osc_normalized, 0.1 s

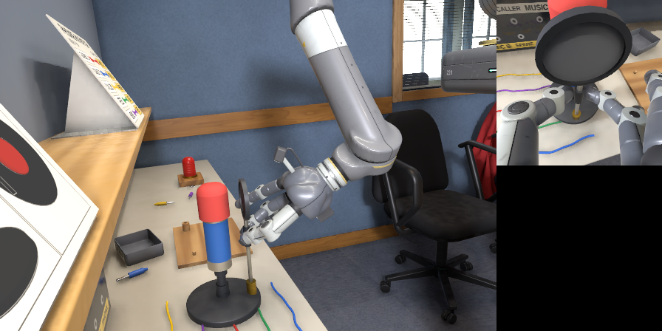R 578 19 149, 84 -7 -54, -7 -100 2, 14, tips 0 -20 175, 30 98 175, 0 17 177, -30 94 176. Base. Camera 587 651 430, -2 -97 -23, -100 4 -8

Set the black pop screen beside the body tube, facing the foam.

[0.000, 0.000, 0.000, 0.000, 0.000, 0.000, 0.79, 0.000, 0.000, 0.000, 0.000, 0.075, -0.044, 0.000, 0.006, 0.000, 0.000, 0.081, -0.044, 0.000, 0.000, 0.000]
